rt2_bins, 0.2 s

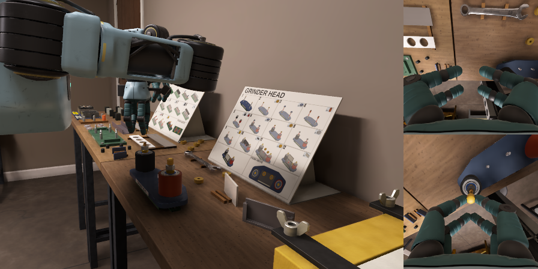R 312 109 155, 0 0 -100, -50 -87 0, 10, tips 18 -13 130, 19 13 130, -19 6 128, -19 -7 128. L 423 262 205, 0 -1 -100, 2 -100 1, 24, tips 19 20 109, 19 -20 109, -19 -19 109, -19 20 109. Base. Camera 62 -745 334, 46 86 -21, 88 -47 3

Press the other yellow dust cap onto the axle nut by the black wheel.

0 128 129 116 128 128 128 255 128 128 128 128 128 128 128 128 128 128 128 128 128 128 128 128 128 128 200 128 128 128 128 128 128 128 128 128 128 128 128 128 128 128
